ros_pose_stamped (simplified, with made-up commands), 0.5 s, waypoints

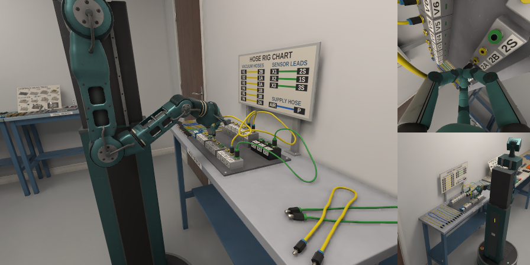R -75 387 983, -56 43 -70, -17 -89 -42, 0, tips 0 -9 152, 5 3 150, -9 5 152. Base. Camera 702 66 1230, -91 30 -30, 33 94 -6
pose: {position: {x: -0.0751, y: 0.3866, z: 0.9828}, orientation: {x: -0.923, y: 0.014, z: 0.309, w: 0.230}}
gripper: {position: 0.0005}
thumb: {thumb_x: 0.0000, thumb_y: -0.0091, thumb_z: 0.1517}
index: {index_x: 0.0053, index_y: 0.0030, index_z: 0.1498}
middle: {middle_x: -0.0090, middle_y: 0.0052, middle_z: 0.1515}
base: {forward: 0.0000, left: 0.0000, turn_left: 0.000}

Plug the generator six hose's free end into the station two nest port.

pose: {position: {x: -0.0746, y: 0.3865, z: 0.9717}, orientation: {x: -0.923, y: 0.014, z: 0.309, w: 0.230}}
gripper: {position: 0.0000}
thumb: {thumb_x: 0.0000, thumb_y: -0.0032, thumb_z: 0.1487}
index: {index_x: 0.0014, index_y: 0.0011, index_z: 0.1479}
middle: {middle_x: -0.0021, middle_y: 0.0012, middle_z: 0.1476}
